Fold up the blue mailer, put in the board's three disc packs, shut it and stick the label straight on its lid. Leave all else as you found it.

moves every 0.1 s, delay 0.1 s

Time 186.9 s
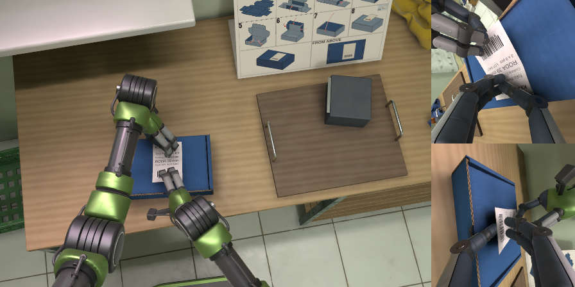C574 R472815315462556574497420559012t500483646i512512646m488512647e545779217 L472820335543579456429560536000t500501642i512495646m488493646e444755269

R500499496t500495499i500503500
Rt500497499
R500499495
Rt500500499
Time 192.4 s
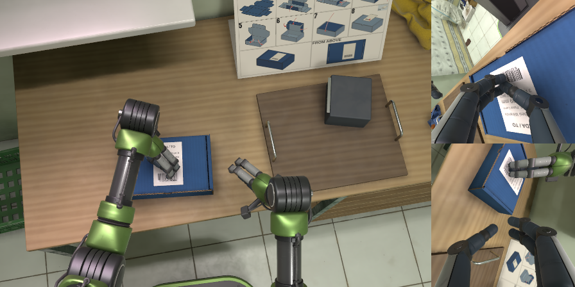C574 R518805316445564554454423544017t500482646i512516647m488516647e542779211 L473820320543579457428559536000t500503643i512496646m488496646e443767253

L500506484
L500506489
hold
hold
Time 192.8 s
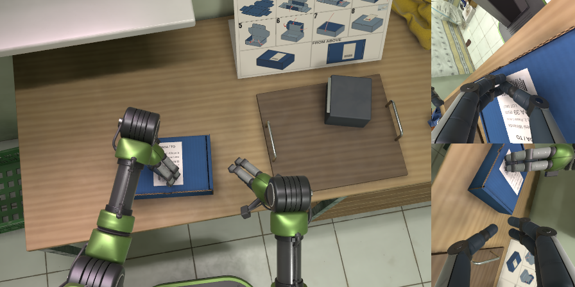C574 R518805317445564554454423544017t500482646i512516647m488516647e542779211 L473820316543579457428559536000t500503643i512496646m488496646e442769249

hold
hold
R499499498
R498499498
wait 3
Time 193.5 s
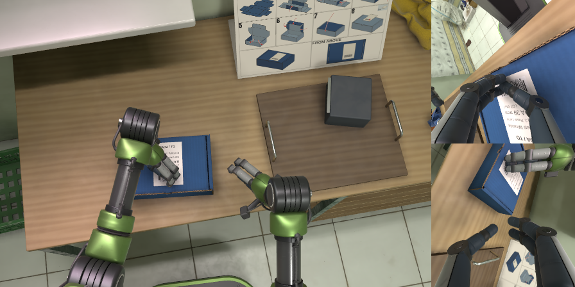C574 R517805316445564554454423545017t500482646i512516647m488516647e542779211 L473820316543579457428559536000t500503643i512496646m488496646e442769249

L500493495t500500501
L500481496t500505501i500498500m500500499
L500467501501501500500t500514502i500488501m500489501
L499458508503501498500t500517501i500487500m500487500
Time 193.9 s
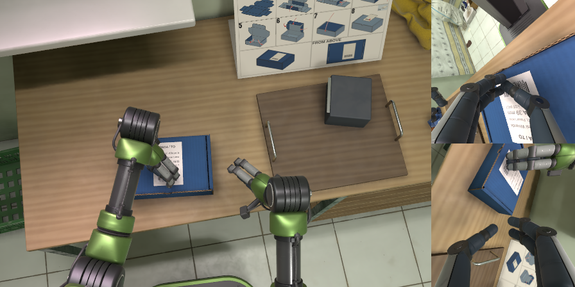C574 R517805316445564554454423545017t500482646i512516647m488516647e542779211 L473817315543579456428559536000t500506644i512496646m488496646e442769249

L495455513507502496500t500516501i500483500m500482501
L489456516510502494500
L473466514511498494500i500493500
L458478510509492494500m500497500
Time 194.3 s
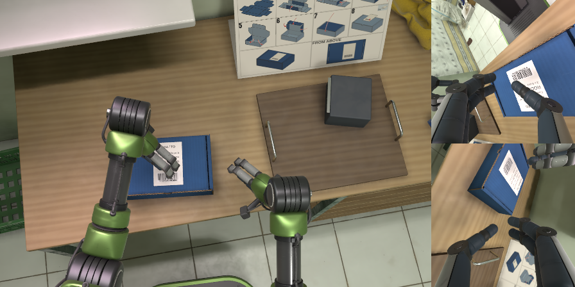C574 R517805316445564554454423545017t500482646i512516647m488516647e542779211 L471801320546581463431559542028t500523646i512479646m488479647e442768251

L447490504505486495500
L443496501503484496500
L442498500502483497500
L445500500501485497500
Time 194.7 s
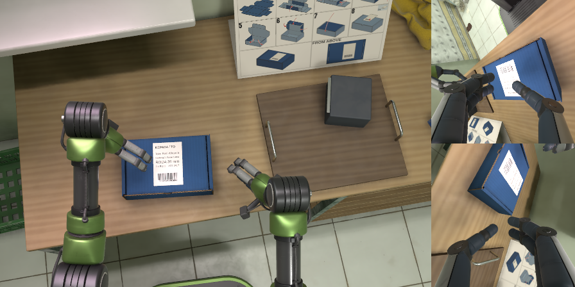C574 R517805316445564554454423545017t500482646i512516647m488516647e542779211 L454797322555580476428560535030t500524646i512477646m488477647e434770248

L461500500501489498500
hold
hold
L500499499500500501500
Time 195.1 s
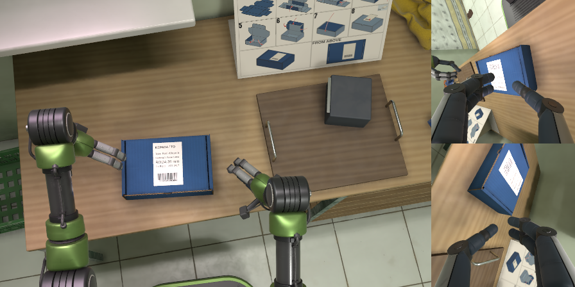C574 R517805316445564554454423545017t500482646i512516647m488516647e542779211 L441797322560579484426562527030t500524646i512477646m488477647e429771245

hold
hold
hold
hold
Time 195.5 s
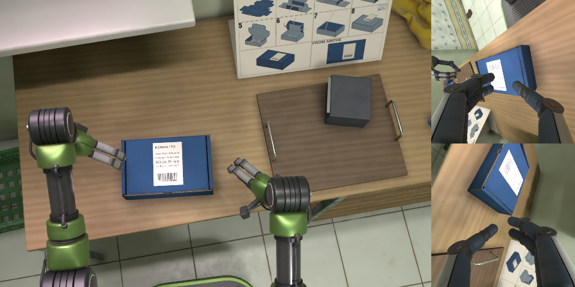C574 R517805316445564554454423545017t500482646i512516647m488516647e542779211 L441797322559579484426561527030t500524646i512477646m488477647e429771245

hold
hold
hold
hold
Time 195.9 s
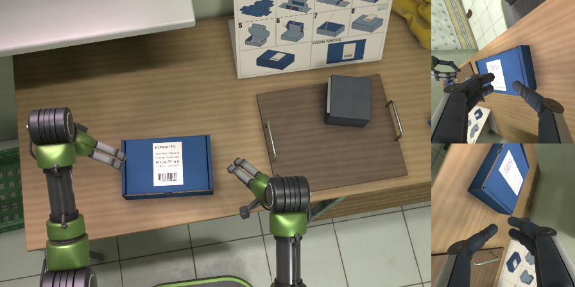C574 R517805316445564554454423545017t500482646i512516647m488516647e542779211 L441797322559579484426561527030t500524646i512477646m488477647e429771245

hold
hold
hold
hold
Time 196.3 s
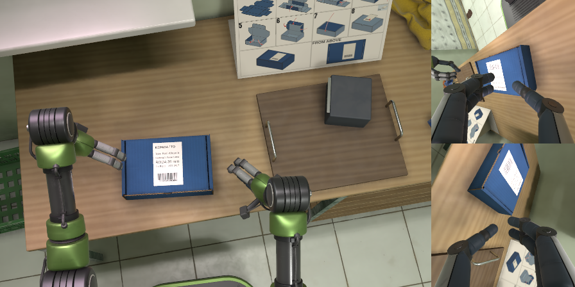C574 R517805316445564554454423545017t500482646i512516647m488516647e542779211 L441797322559579484426561527030t500524646i512477646m488477647e429771245

done
